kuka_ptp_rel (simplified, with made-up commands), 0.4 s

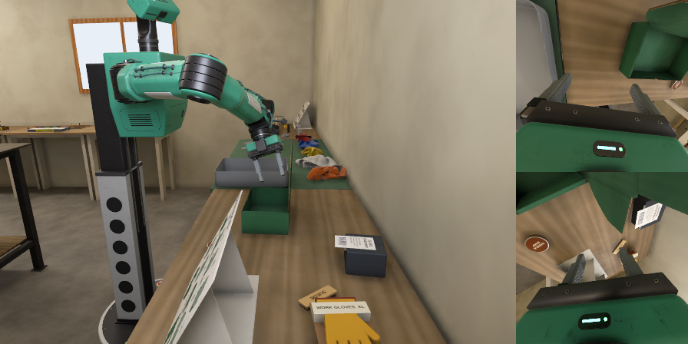R joints 94 45 -114 120 61 -92 1, 524 -274 245, 26 -42 -87, 93 -12 33, 63. L joints 73 59 -91 119 83 -68 57, 476 215 212, -1 -26 -97, -5 -97 26, 110. Torso joints 763. Base. Camera 557 -1353 569, -7 96 -28, 100 7 -2

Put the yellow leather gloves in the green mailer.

R: PTP_REL {A1 6.28, A2 -2.51, A3 -3.80, A4 -4.38, A5 5.08, A6 -3.98, A7 -29.39}
L: PTP_REL {A1 0.14, A2 0.09, A3 0.10, A4 0.14, A5 0.16, A6 -0.14, A7 0.02}
SET_torso({t1 -1.7})
